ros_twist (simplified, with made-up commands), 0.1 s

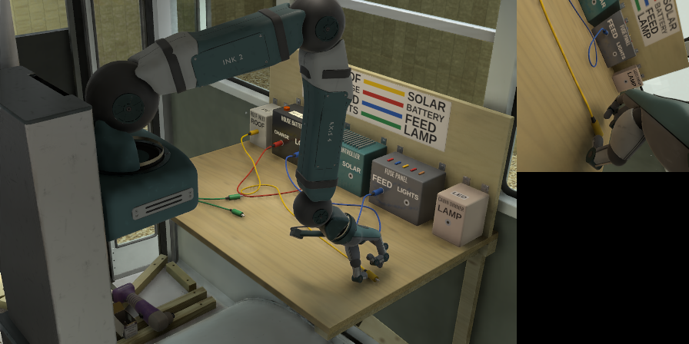R 516 -177 11, 12 -37 -92, 99 6 10, 23, tips 17 20 106, 17 73 108, 6 44 74. Base. Camera -416 -890 806, 58 68 -44, 76 -65 1

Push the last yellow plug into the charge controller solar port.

twist: {linear: {x: 0.003, y: -0.008, z: -0.036}, angular: {x: 0.04, y: -0.04, z: -0.05}}
gripper: {position: 0.019}
thumb: {thumb_x: 0.000, thumb_y: 0.000, thumb_z: 0.000}
index: {index_x: 0.002, index_y: -0.012, index_z: 0.000}
middle: {middle_x: 0.000, middle_y: 0.000, middle_z: 0.000}
cmd_vel: {linear: {x: 0.000, y: 0.000}, angular: {z: 0.00}}
